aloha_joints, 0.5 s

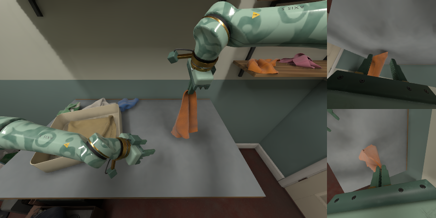R joints 131 29 -107 101 -108 90 -51, 524 -105 342, 38 4 -93, 92 8 38, 3. L joints 97 47 -116 137 40 -53 82, 406 68 135, 46 -54 -70, 75 66 -1, 50. Torso joints 331. Base. Head 0 40. Camera 154 0 557, 77 0 -64, 0 -100 0
[1.691, 0.824, -2.025, 2.392, 0.705, -0.924, 1.432, 0.45, 2.285, 0.502, -1.863, 1.765, -1.881, 1.567, -0.899, 0.03, 0.331, 0.000, 0.000, 0.000, 0.001, 0.698]

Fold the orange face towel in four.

[1.691, 0.824, -2.025, 2.392, 0.705, -0.924, 1.432, 0.45, 2.281, 0.489, -1.847, 1.730, -1.866, 1.617, -0.724, 0.00, 0.331, 0.000, 0.000, 0.000, 0.001, 0.698]
